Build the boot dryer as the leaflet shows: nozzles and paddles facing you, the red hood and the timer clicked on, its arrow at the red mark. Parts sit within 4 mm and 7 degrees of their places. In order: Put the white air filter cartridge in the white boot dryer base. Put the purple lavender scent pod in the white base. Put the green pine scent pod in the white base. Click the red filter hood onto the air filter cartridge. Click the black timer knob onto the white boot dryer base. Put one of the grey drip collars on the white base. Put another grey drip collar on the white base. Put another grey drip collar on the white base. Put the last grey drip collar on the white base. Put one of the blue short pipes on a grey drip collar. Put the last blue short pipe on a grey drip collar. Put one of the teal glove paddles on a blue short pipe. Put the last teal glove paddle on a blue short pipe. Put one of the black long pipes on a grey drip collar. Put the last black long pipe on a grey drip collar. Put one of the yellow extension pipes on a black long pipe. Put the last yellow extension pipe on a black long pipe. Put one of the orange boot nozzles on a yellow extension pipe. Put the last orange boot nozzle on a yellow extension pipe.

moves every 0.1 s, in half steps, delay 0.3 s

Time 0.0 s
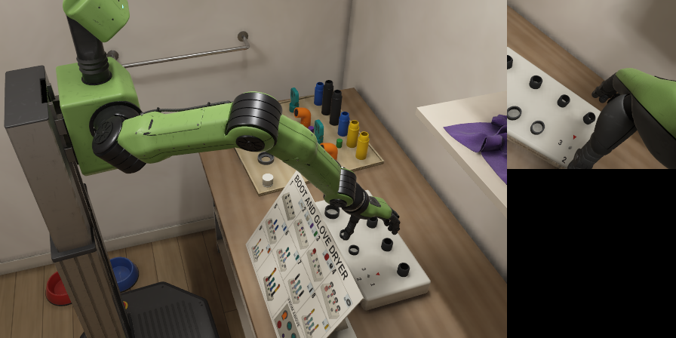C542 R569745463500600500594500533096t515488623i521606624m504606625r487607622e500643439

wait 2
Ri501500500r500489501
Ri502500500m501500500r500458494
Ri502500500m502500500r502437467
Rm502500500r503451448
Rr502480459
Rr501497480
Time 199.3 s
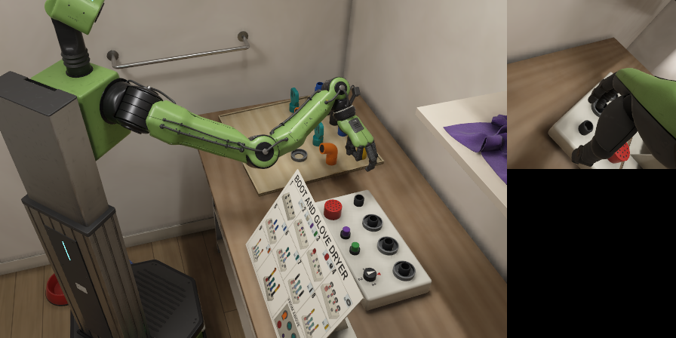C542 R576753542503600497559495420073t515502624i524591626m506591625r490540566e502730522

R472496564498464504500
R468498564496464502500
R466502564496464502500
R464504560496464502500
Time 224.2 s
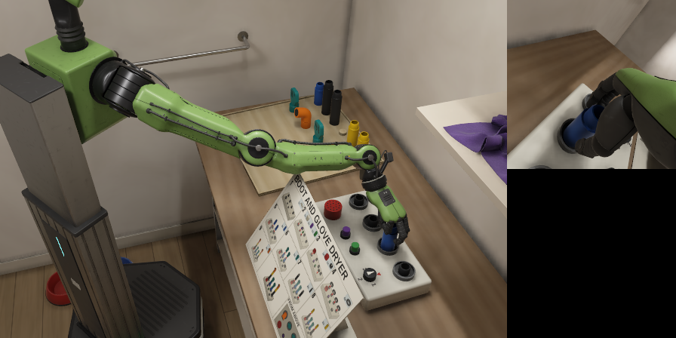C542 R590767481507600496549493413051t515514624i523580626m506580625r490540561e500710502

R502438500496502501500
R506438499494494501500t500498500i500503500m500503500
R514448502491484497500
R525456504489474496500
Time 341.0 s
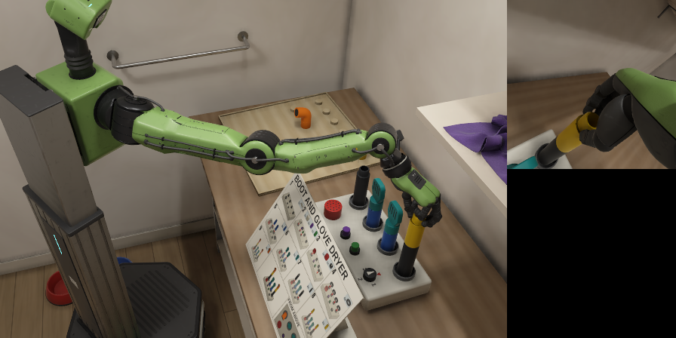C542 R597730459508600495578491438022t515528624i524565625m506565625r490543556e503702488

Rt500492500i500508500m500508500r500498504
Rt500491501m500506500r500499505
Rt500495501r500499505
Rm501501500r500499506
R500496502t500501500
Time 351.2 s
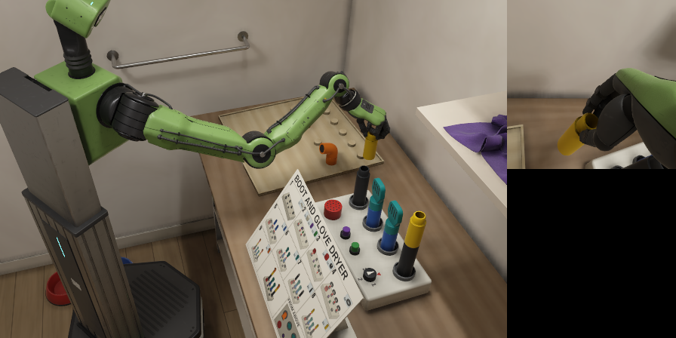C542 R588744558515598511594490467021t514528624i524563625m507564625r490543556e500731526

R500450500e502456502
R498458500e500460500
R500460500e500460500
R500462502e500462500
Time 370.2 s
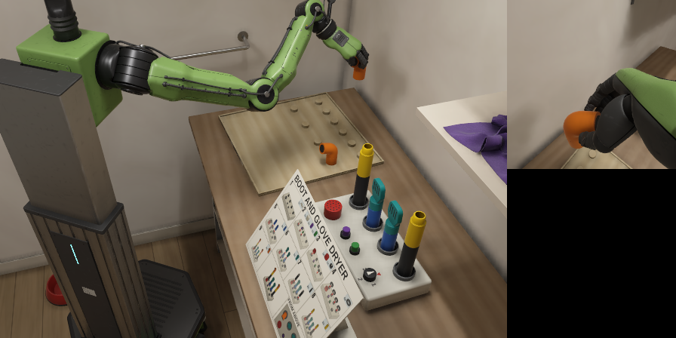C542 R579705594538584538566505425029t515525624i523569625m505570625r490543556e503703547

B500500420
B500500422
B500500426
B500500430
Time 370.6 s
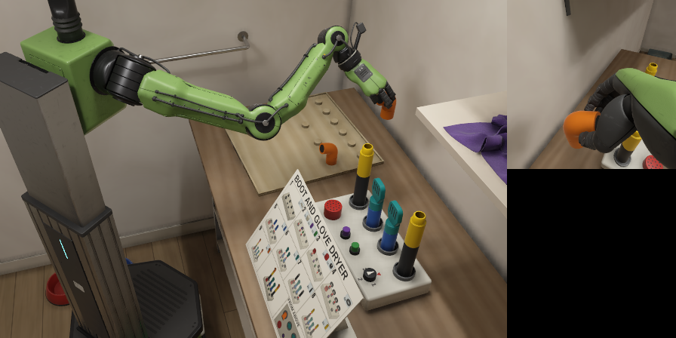C542 R589705542546584528545505411029t515525624i523569625m505570625r490543556e503703516

Rt501529490i499485496m500483494 B500500434
B500500439
B500500445
B500500452
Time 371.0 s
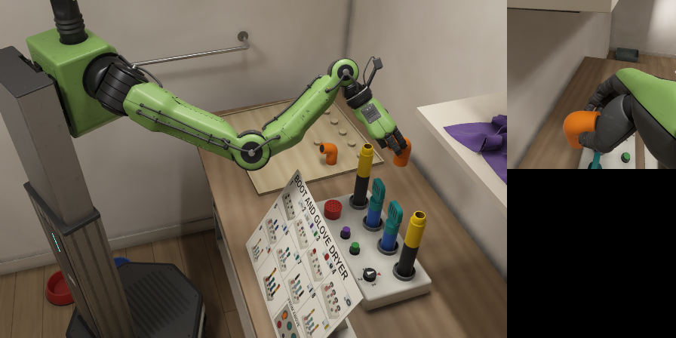C542 R586705494551584516523505403029t515525624i523569625m505570625r490543556e496703488

R499500503 B500500460
B500500467
Rt504529490 B500500474
R499498503 B500500482
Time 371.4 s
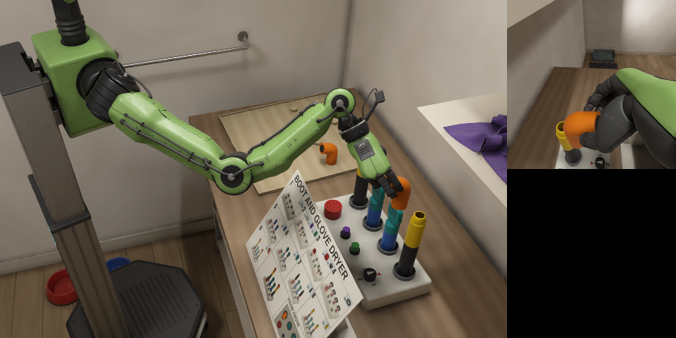C542 R577705459553584507506505400029t513525624i524568625m506570625r490543556e487703469

R500498504 B500500491
hold
hold
hold
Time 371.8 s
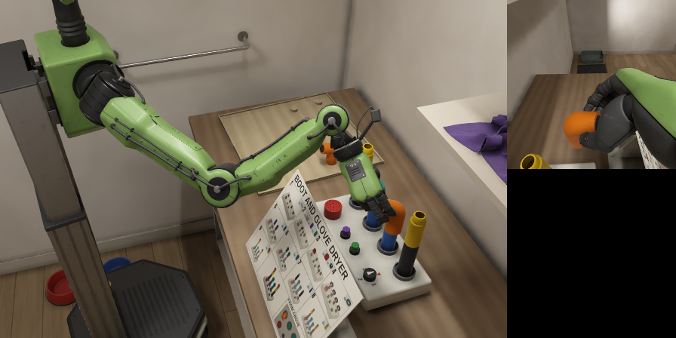C542 R570705444554584503498505400029t513525624i524568625m506570625r490543556e482703460

R500500500500500500500
hold
Rt505530490i497485495
hold
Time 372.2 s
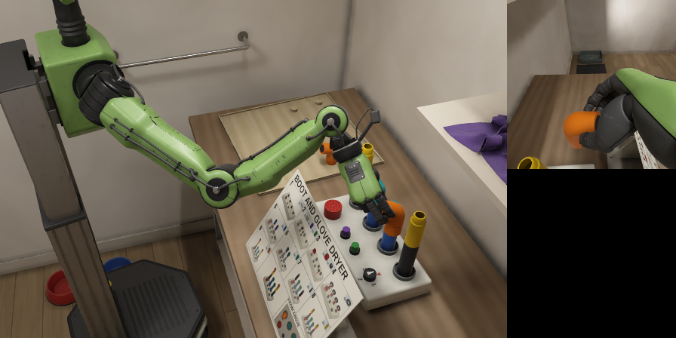C542 R570705443554584503498505400029t513525624i524568625m506570625r490543556e481703460

hold
R513484508501494497500t503527491i499487496m500485494
R528468517501486494500t502521494i499490497m500488496
R543462524502478496500
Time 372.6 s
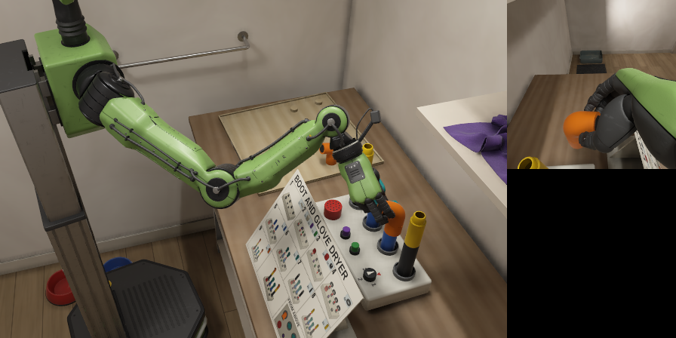C542 R570705443554584503498505400029t515525624i523568625m506570625r490543556e481703460

R554464527501474497500
R556482530501472497500t502523493i499489497
R554504531500474500500t503527492i499488497m500486495
R545524532498480501500t503529490i498486496m500485494
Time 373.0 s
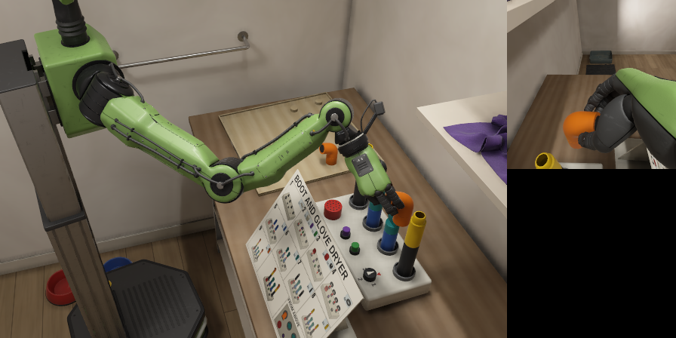C542 R575699447555583509508506400030t515524624i523568625m506569625r490543556e485700464

R534536530499486498500t503531490m500484494
R520540523499492498500
R508534512
R502518503
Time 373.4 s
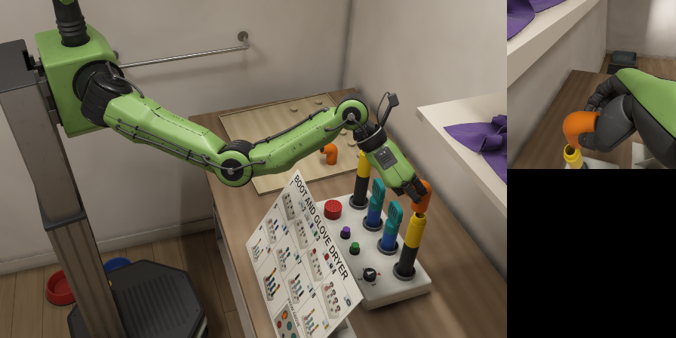C542 R587699454552583520526506404029t515524624i524568625m506569625r490543556e490695471

hold
hold
R498500501
hold
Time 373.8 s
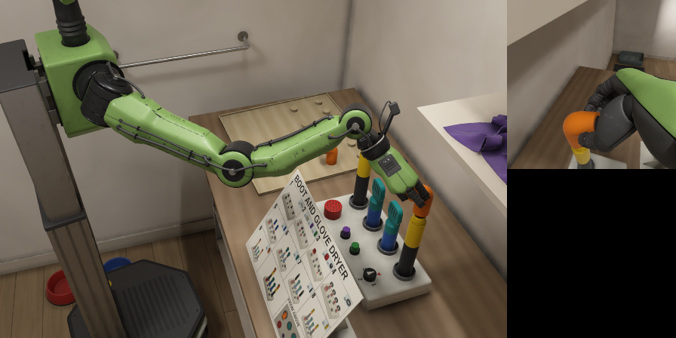C542 R590706457552583521530505405029t515524624i523568625m507569625r490543556e489698473

R500504500502502499500
R499510498503504501500
R499512498503504501500
R500510500
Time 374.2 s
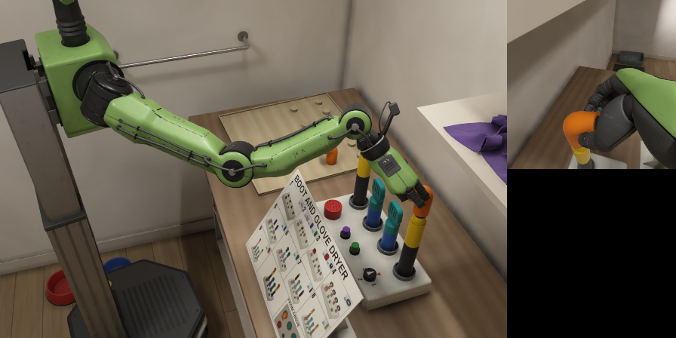C542 R590707457552583521530506405029t515524624i523568625m507569625r490543556e489698473

R499512503
R498512501
R498514501
R500520500500500500500
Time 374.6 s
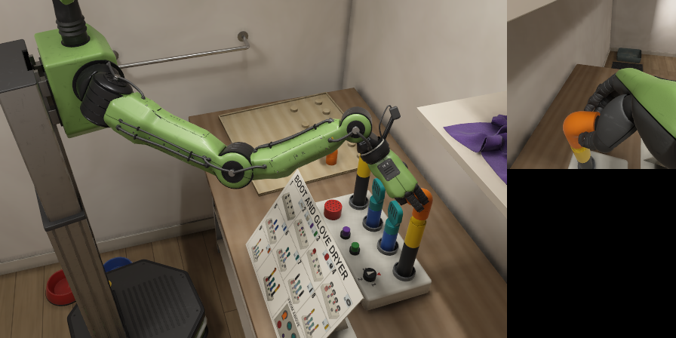C542 R590709456553582521527507404029t515524624i523568625m507569625r490543556e489699473

R501522502
R499520503
R498510501500500500500
hold
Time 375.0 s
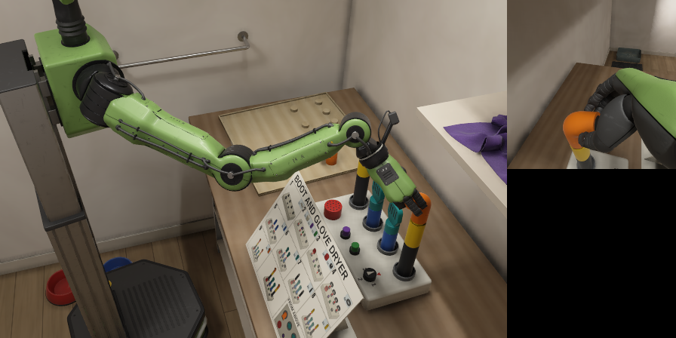C542 R590713457553583521527507404029t515524624i523568625m507569625r490543556e488700473

hold
R502504499
R500502500
hold
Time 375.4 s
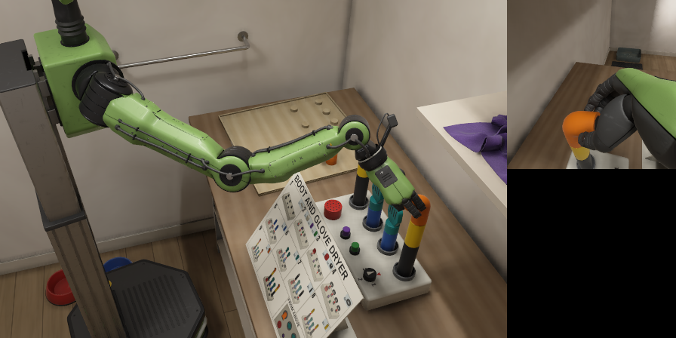C542 R590714457553582520527507404029t515524624i523568625m507569625r490543556e488702473

hold
Rt502523493i499489497m499488496
Rt500508498i500496499m500496499
Rt500499500i500501500m500501500
Rt500498500i499502500m500502500
Rt500497500i499503500m500503500
Rt500497500i500504500m500504500
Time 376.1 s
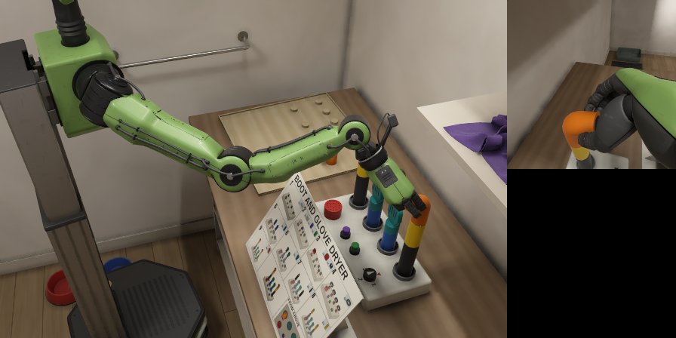C542 R590714457553582521527507404030t515524624i524568625m507570625r490543556e488701473

Rt500491500i500510500m500508500r500498504
Rt500494500i501507500m500506500r500499505
Rr500500506
Rr500499506
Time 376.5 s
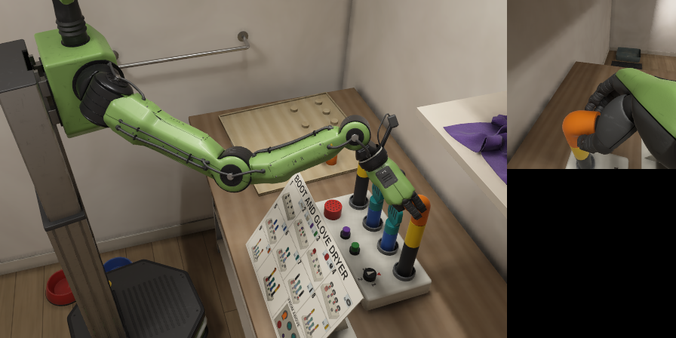C542 R590715457553583520527507404037t515520624i523572625m507573626r490543556e488702473

R500496500
R500472500r500499503
R497448499500498500500t500501500
R492440503r500500501
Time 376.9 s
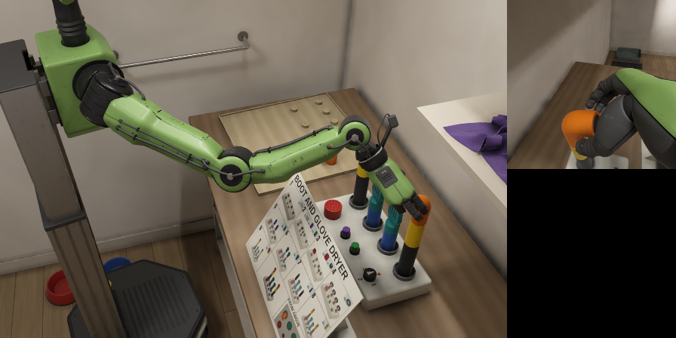C542 R590715457553583520527507404049t515514624i524579625m507579626r490541563e488701473

R483448507501500502500t500498500i500503500m500502500
R467466512503508505500
R453486517504512507500
R445514522505516511500
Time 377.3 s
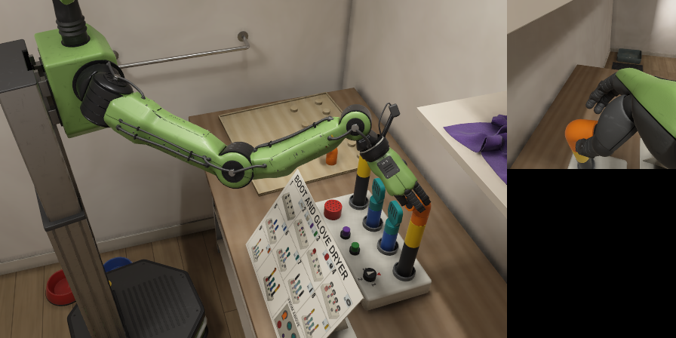C542 R589706457552582521528507404049t515515624i524579625m507579626r490540566e489698473

R443534526506518516500
R452544522506514516500
R465542516503510512500
R482528509501506509500
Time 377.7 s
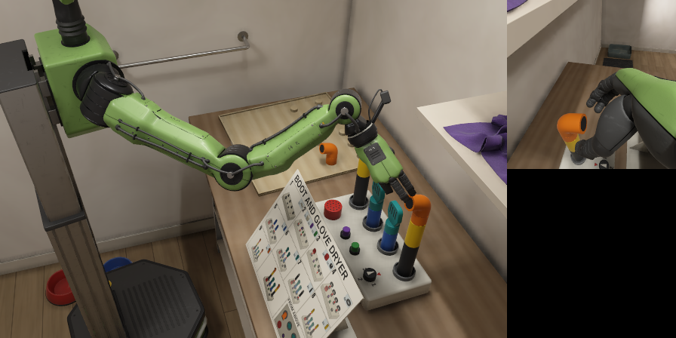C542 R580703460550584519519511403053t515513624i524581625m507581626r490540566e488700471

hold
hold
R500498500500500500500
hold
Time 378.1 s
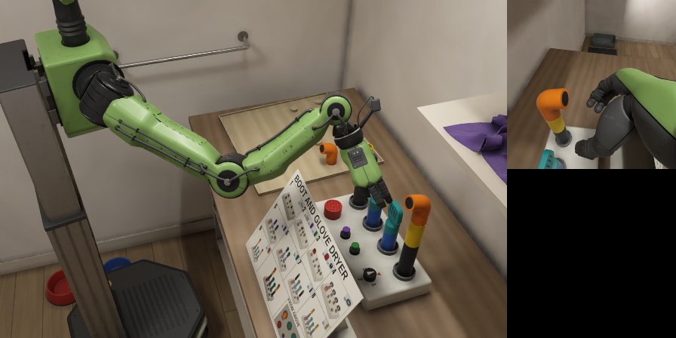C542 R572711464544588518510515402054t515513624i524581625m507581626r490540566e486705471

B500500507
B500500519
R499500503 B500500533
R500502507 B500500544
B500500555
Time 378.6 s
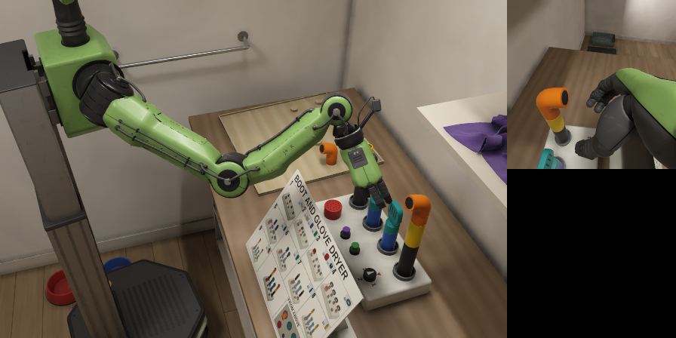C542 R572711464544588518511515402054t515513624i524581625m507581626r490540566e486705472

R499500503 B500500563
B500500569
R499498503 B500500573
B500500574
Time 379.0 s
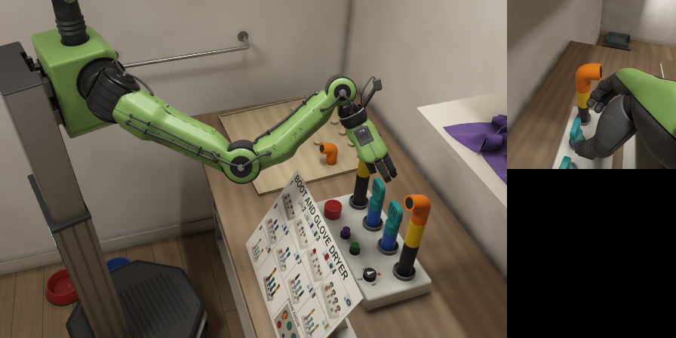C542 R579711490541588524523515404054t515513624i524582625m507581626r490540566e493705486

B500500573
B500500570
B500500564
B500500555
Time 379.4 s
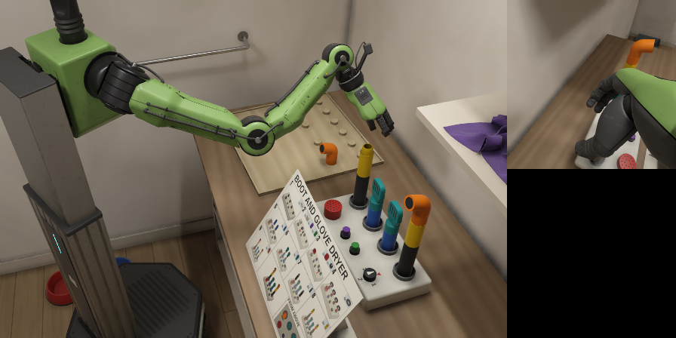C542 R583711535535588532544515411054t515513624i524581625m507581626r490540566e500705512

B500500545
R502500498 B500500534
B500500522
R500498498
